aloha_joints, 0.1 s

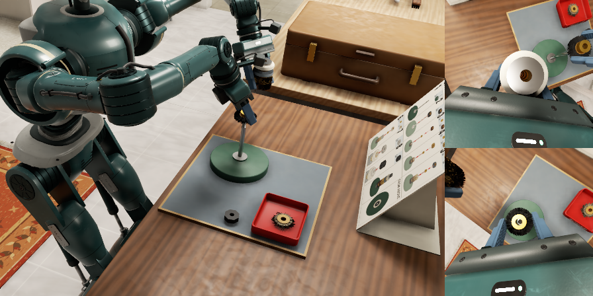R joints 109 21 -96 107 -92 63 44, 451 50 1034, 34 35 -87, 72 -69 0, 53. L joints 120 66 -105 124 93 -68 -152, 446 210 1047, 43 -25 -87, -52 -85 -1, 55. Torso joints 360. Base. Camera 689 -942 1636, -23 79 -57, 94 34 8
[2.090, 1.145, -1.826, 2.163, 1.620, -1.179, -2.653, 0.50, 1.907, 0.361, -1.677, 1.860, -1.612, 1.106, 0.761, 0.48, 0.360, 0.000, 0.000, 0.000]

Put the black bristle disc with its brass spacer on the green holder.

[2.091, 1.145, -1.825, 2.164, 1.621, -1.179, -2.653, 0.41, 1.896, 0.361, -1.687, 1.866, -1.630, 1.096, 0.770, 0.39, 0.360, 0.000, 0.000, 0.000]
